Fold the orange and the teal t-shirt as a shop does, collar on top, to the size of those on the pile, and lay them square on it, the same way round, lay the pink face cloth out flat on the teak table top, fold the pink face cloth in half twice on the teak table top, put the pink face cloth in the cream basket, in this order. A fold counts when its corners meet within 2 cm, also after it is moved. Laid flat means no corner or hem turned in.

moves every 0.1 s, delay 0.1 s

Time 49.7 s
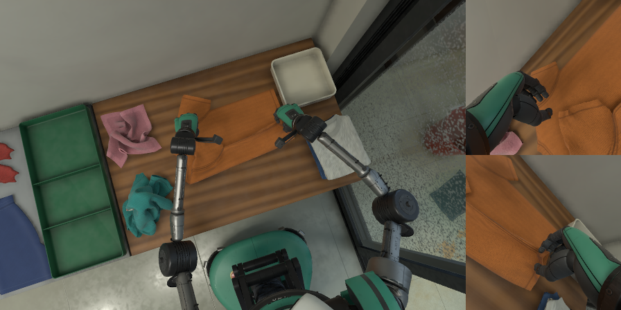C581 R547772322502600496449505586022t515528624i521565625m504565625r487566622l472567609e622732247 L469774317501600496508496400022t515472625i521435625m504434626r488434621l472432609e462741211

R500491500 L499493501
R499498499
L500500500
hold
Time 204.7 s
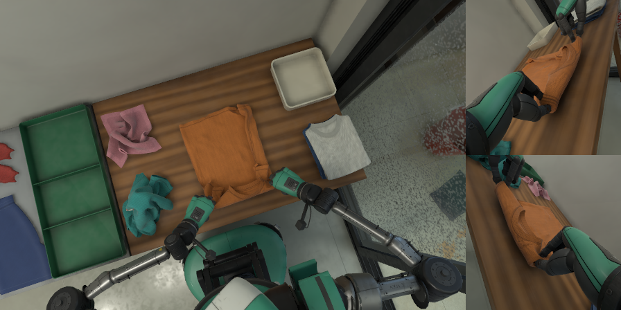C581 R538779269476596514418472550000t515536625i517552626m506545563r490543556l478542551e632712202 L484778252513596524453527416000t515464625i517449625m507455563r490457556l478458551e390735179

R503505489 L503505489
R503504490499499499500 L503504490499501501500
L502502494
R501501498500500499500 L501501498
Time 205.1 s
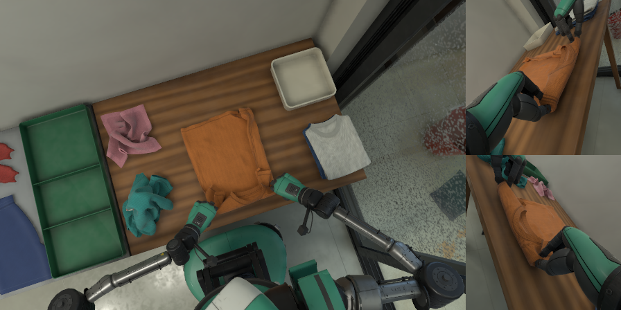C581 R540781265477596513417474549000t515536625i517552626m506545563r490543556l478542551e633712198 L485781247513597523452526416000t515464625i517449625m507455563r490457556l478458551e390736177

hold
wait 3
R500500500 L500500500
R500501500
L500501500
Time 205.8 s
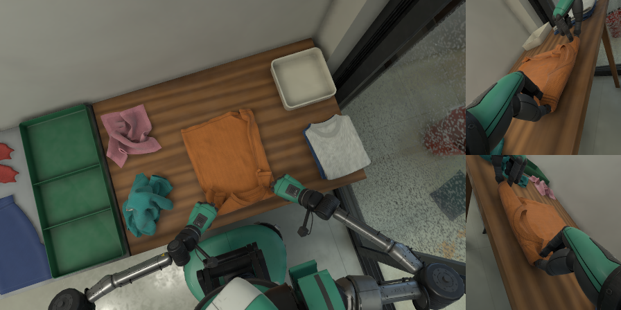C581 R540782264478597513416474549000t515536625i517552626m506545563r490543556l478542551e633712198 L485781247513597522451526417000t515464625i517449625m507455563r490457556l478458551e390736177

hold
hold
hold
hold
R500500499500497500500 L501499499500503500500
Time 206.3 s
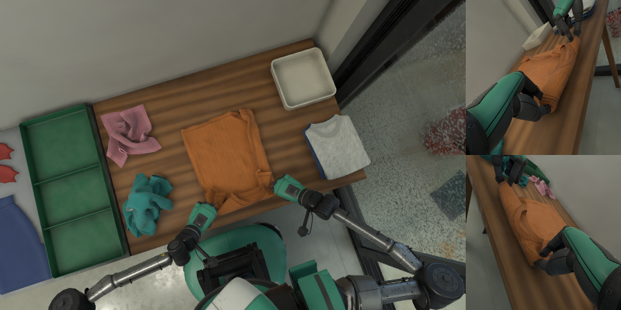C581 R540782264478597513416474549000t515536625i517552626m506545563r490543556l478542551e633712198 L485782247513597522451526417000t515464625i517449625m507455563r490457556l478458551e390736177

R500499498500493499500 L501499498500507500500
R500499496499490499500 L502499497499511500500
R500499495499488499500 L502499496499513501500
R500499495499487499500 L503498495499515501500
